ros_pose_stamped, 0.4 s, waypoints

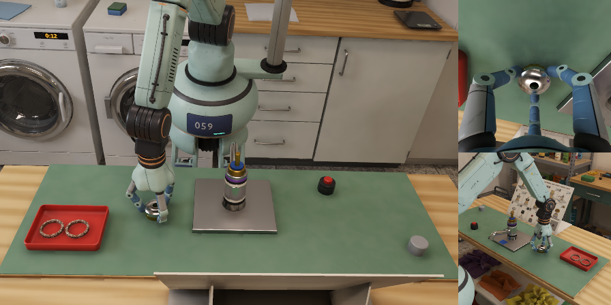R 462 -126 29, -1 0 -100, 9 100 0, 49, tips 0 -33 147, 27 16 147, -29 17 147. Base. Camera 1175 -7 764, -79 5 -62, 3 100 5
pose: {position: {x: 0.4625, y: -0.1257, z: 0.0292}, orientation: {x: -0.045, y: -0.999, z: 0.001, w: 0.005}}
gripper: {position: 0.0492}
thumb: {thumb_x: 0.0000, thumb_y: -0.0330, thumb_z: 0.1470}
index: {index_x: 0.0273, index_y: 0.0157, index_z: 0.1468}
middle: {middle_x: -0.0289, middle_y: 0.0166, middle_z: 0.1467}
base: {forward: 0.0000, left: 0.0000, turn_left: 0.000}

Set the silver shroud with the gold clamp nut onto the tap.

pose: {position: {x: 0.4626, y: -0.1260, z: 0.0293}, orientation: {x: -0.045, y: -0.999, z: 0.001, w: 0.005}}
gripper: {position: 0.0308}
thumb: {thumb_x: 0.0000, thumb_y: -0.0173, thumb_z: 0.1419}
index: {index_x: 0.0115, index_y: 0.0066, index_z: 0.1401}
middle: {middle_x: -0.0115, middle_y: 0.0068, middle_z: 0.1400}
base: {forward: -0.0001, left: 0.0000, turn_left: 0.000}
